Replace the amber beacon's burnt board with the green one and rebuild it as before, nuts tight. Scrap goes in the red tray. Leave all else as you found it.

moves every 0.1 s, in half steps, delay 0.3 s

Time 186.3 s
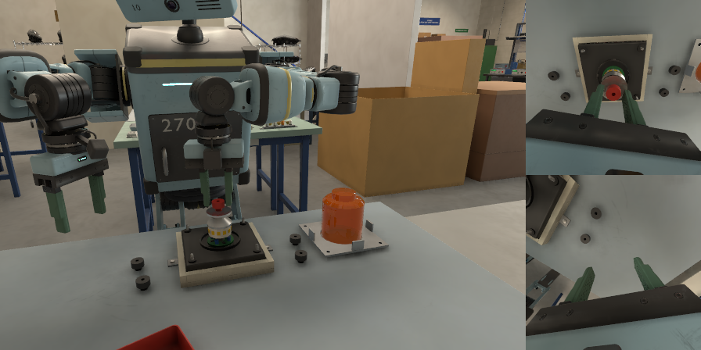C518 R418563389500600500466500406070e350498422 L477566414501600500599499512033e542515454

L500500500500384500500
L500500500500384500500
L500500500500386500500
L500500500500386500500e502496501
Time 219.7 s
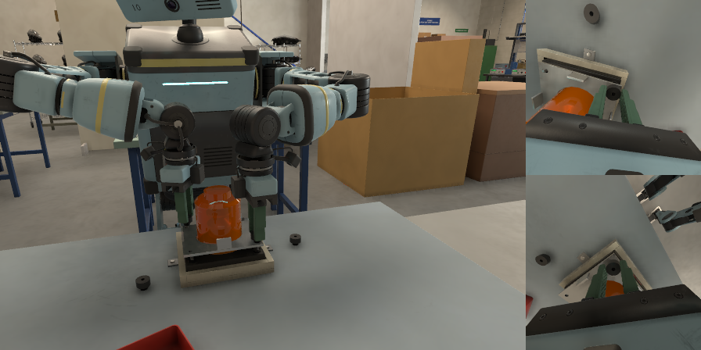C518 R455579425500600500515500599024e382504413 L497579403500600500531500405025e550517458

hold
hold
hold
R499502502
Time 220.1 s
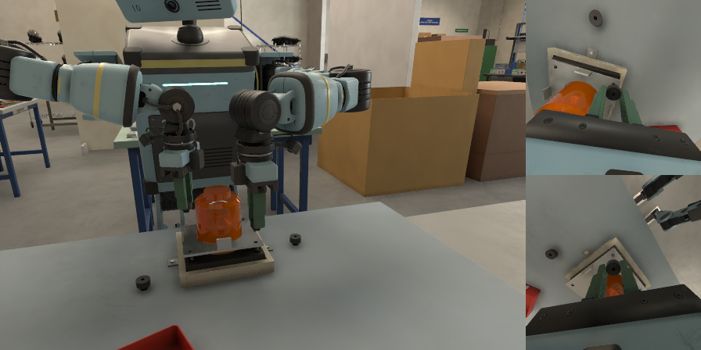C518 R456571425500600499515501599024e382500413 L497572403500600500532500405025e550514458

hold
hold
hold
hold
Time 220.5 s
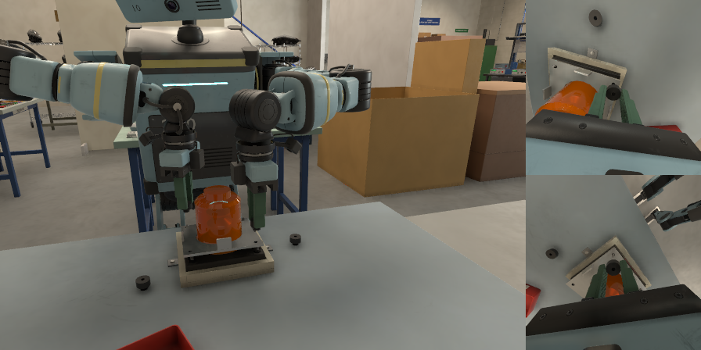C518 R456571424500600500515500599024e382500413 L497572403500600500532500405025e550514458

hold
R500502500
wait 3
R498516499 L500516500
R497532501 L500532500
R497538501 L500538500
R500534500 L501534498
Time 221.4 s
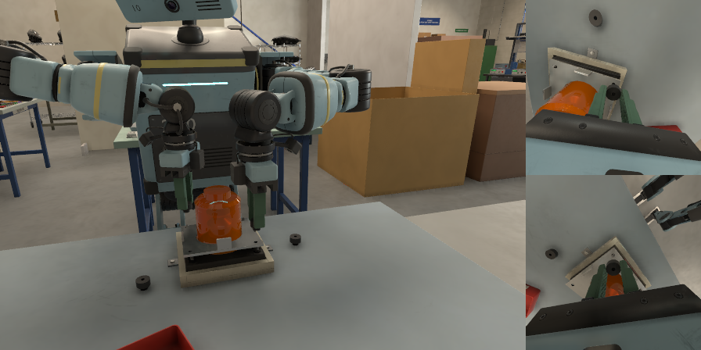C518 R456572424500600500515500599024e382500413 L497572403500600500532500405025e550514458

R500526500 L500526500
R500516500 L500518500
R501510498 L502520501
hold
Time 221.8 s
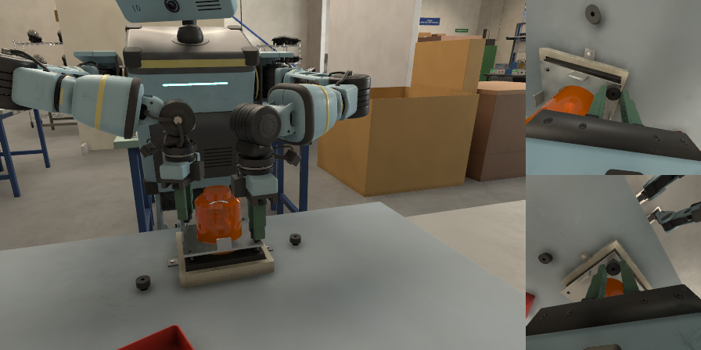C518 R456579425500600500515500599024e382504413 L497579403500600501532501405025e550517458

hold
L503520499
R501510496
R503510497 L504520499
hold
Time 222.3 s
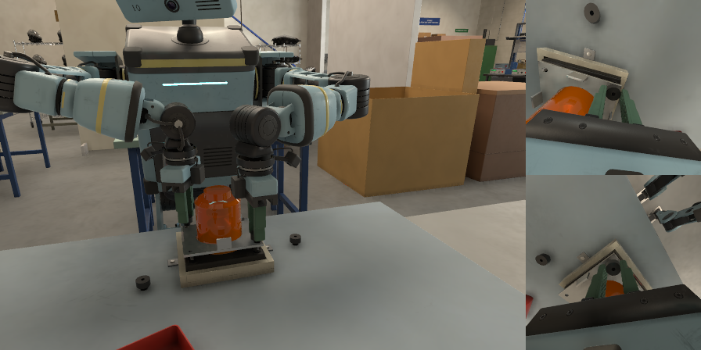C518 R456580425500600499515501599024e383505413 L497579403500600499532500405025e550517458

R503510499 L504520501
R503506503 L503520503
R501504504
L501520504
R499504504
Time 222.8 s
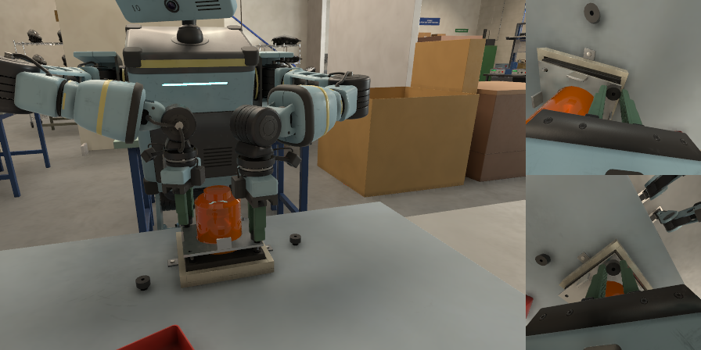C518 R456581424499600499515501599024e383505412 L497579403500600500532500405025e550518458

Re497494501 L499520504
R497504503
L497520501
R496504501 L498520499
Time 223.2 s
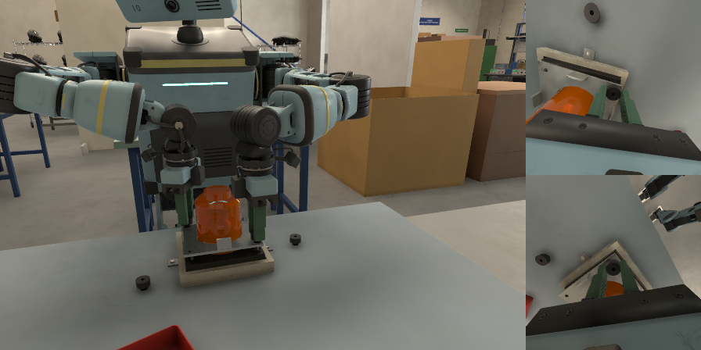C518 R456581424500600499515501599024e383505412 L497579403500600499532499405025e550517458

R496504499
R498504499 L501520498
R499504497
R501504498 L503520497
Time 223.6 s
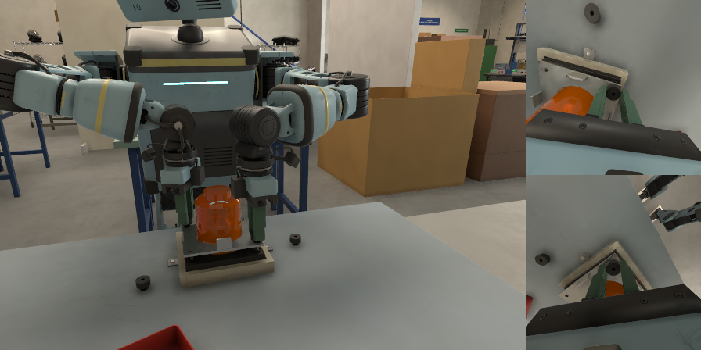C518 R456581424500600499515501599024e383505413 L497579403500600500532500405025e549517458

hold
R500504500 L503520499
R499504502 L502520501
hold
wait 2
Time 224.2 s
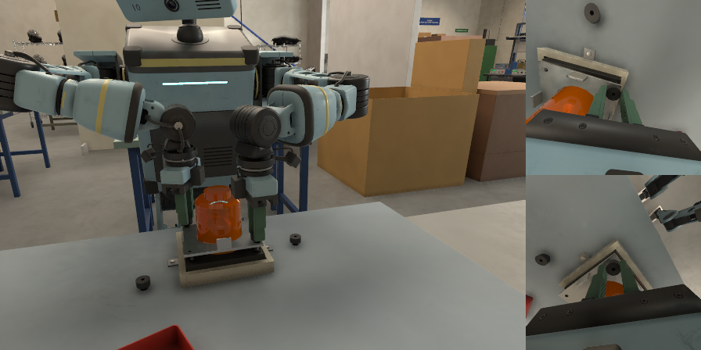C518 R456581424500600499515501599024e383505413 L497579403500600500532500405025e549517458

L502502501
L502484501
L500466500
L500460500
L500474500
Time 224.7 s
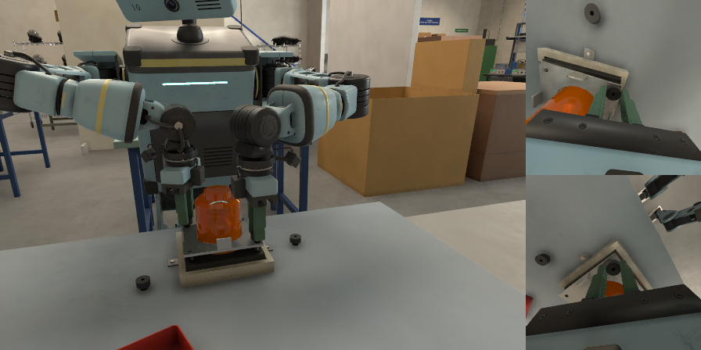C518 R456581424500600499515501599024e383505413 L497578403500600500532500405025e550517458

hold
hold
hold
hold
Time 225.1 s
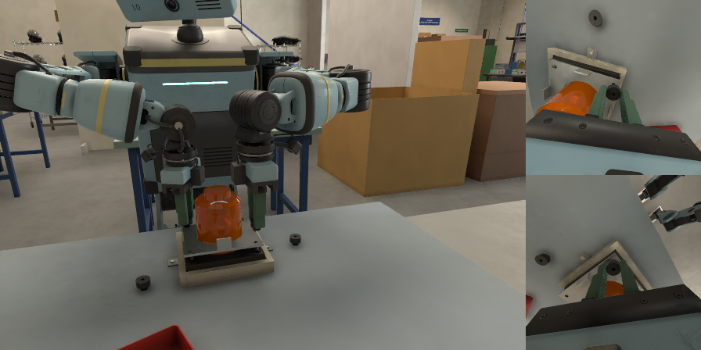C518 R456581424500600499515501599024e383505413 L497572403500600500532500405025e550514458

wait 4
L500502500
hold
hold
L500518500
L500532500
L500538500
L500532500
L500526500
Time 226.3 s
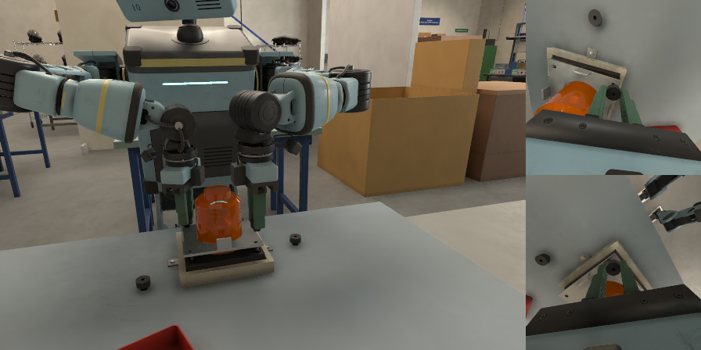C518 R456581424500600499515501599024e383505413 L497573403500600500532500405025e550514458

L500520500
hold
hold
hold
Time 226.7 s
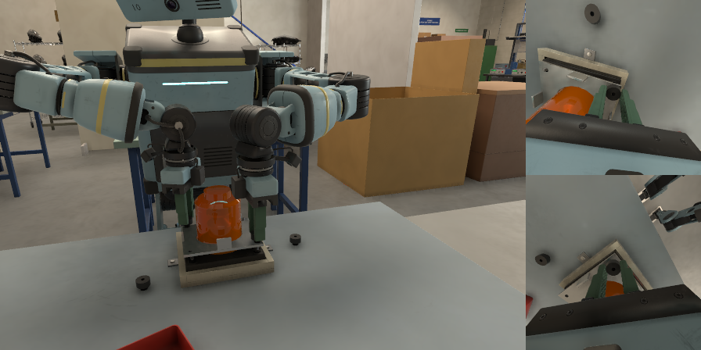C518 R456581424500600499515501599024e383505413 L497579403500600500532500405025e549517458

L501520498
L503520497
hold
L504522499
L504522501
hold
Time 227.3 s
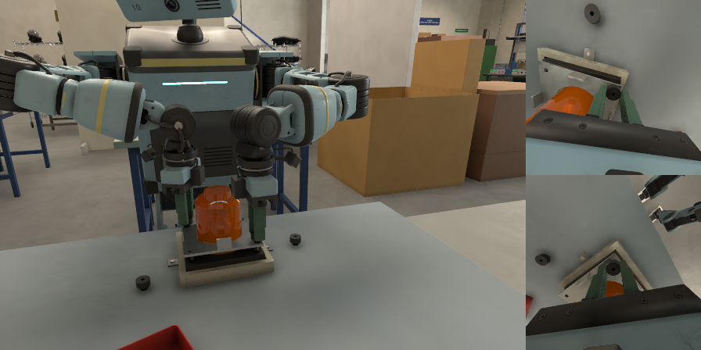C518 R456581424500600499515501599024e383505413 L497579403500600500532500405025e549518458

L501520503
hold
L499520504
hold
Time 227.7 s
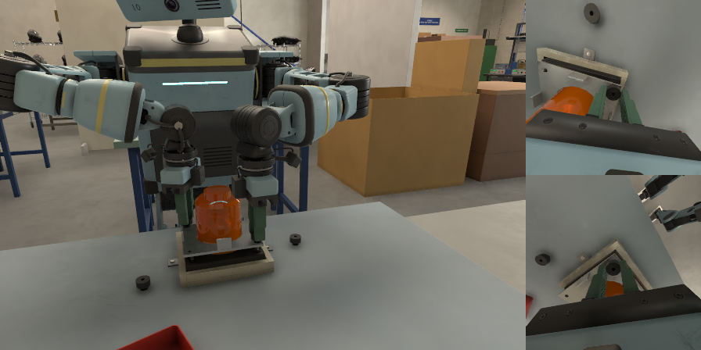C518 R456581424500600499515501599024e383505413 L497579403500600499532499405025e550518458

L497520501
L496520501
L496520499
hold
L499520497
hold
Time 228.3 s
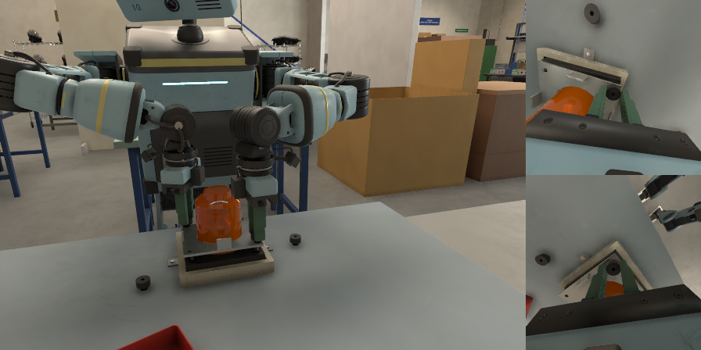C518 R456581424500600499515501599024e383505413 L497579403501600500532499405025e549517458

L501520496
hold
L501522498
L500522500
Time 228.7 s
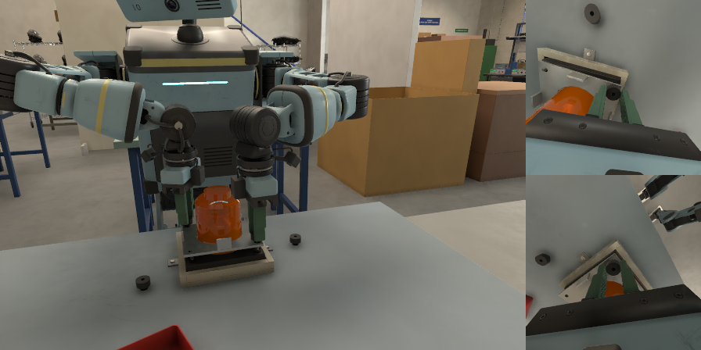C518 R456581424500600499515501599024e383505413 L497579403500600500532500405025e549518458

hold
hold
hold
R499500502 L500512500
R499498502 L500500500
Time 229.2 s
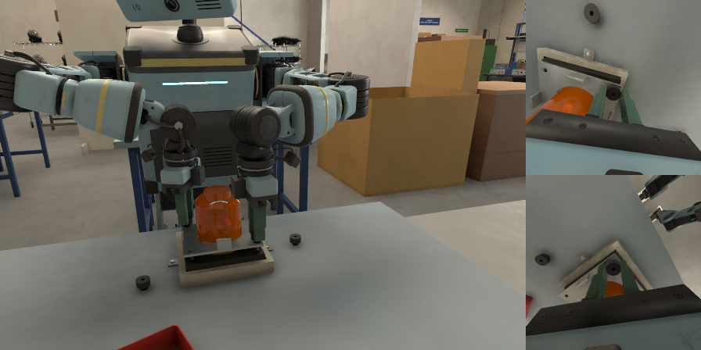C518 R456581424500600499515501599024e383505413 L497579403500600500532500405025e549518458

R499496502 L500486500
R499494502 L500470500
L499466502
L499474502e500478500
hold
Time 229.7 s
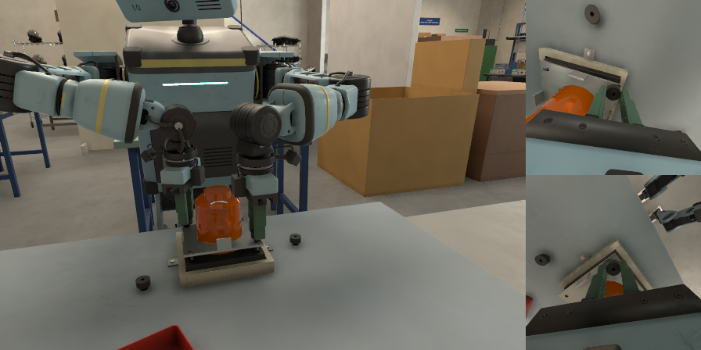C518 R456581424500600499515501599024e383505413 L497577403500600500532500405025e549517458

L500498500
hold
hold
R497496497
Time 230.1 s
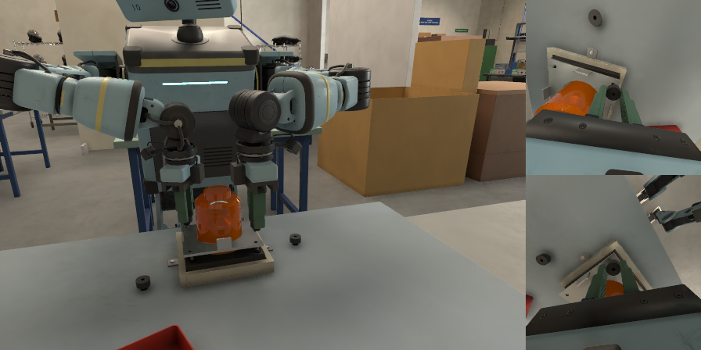C518 R456579425500600499515501599024e383504413 L497572403500600500532500405025e550513458

R491490490
R478494478
R468502464
R477506456
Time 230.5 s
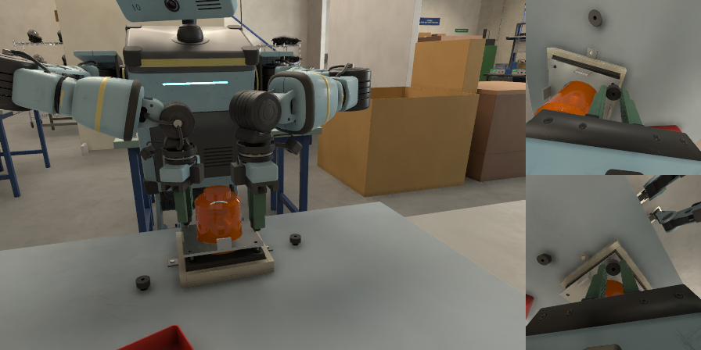C518 R455579424500600500515500599024e382504413 L497572403500600500532500405025e550513458

R494504460
R507502473
R511502487
R508502494
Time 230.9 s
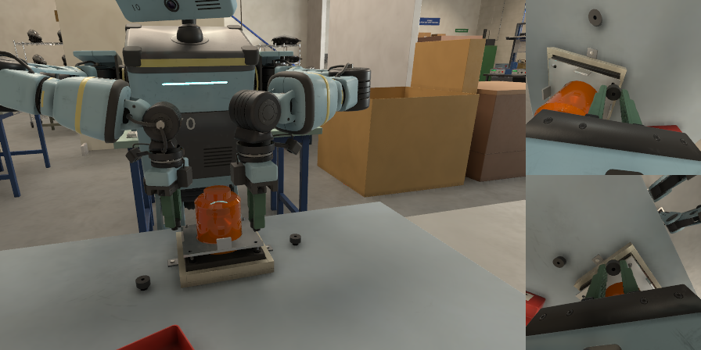C518 R450579416500600500515500599024e376504413 L497572403500600500532500405025e550513458

R505500497
R503500499
R504500499
R505502497
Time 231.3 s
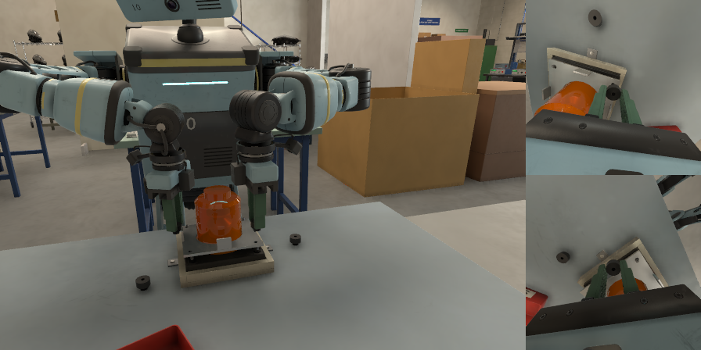C518 R452579413500600500515500599024e378505413 L497572403500600500532500405025e550513458

hold
R503500499
hold
R502500501
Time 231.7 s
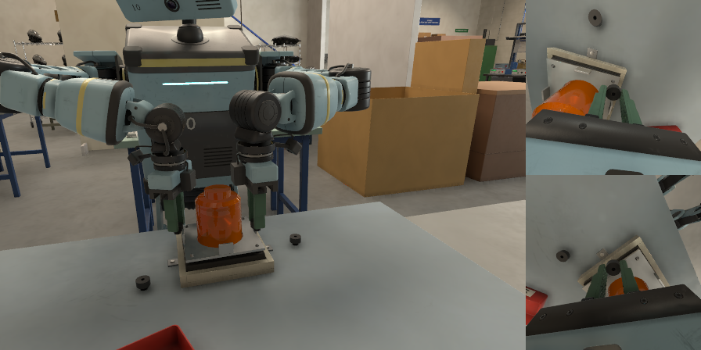C518 R453579413500600500515500599024e379505413 L497572403500600500532500405025e550513458

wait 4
R503494510
R506486521e506486500
R509476537e510478501
R509470547 L500500500
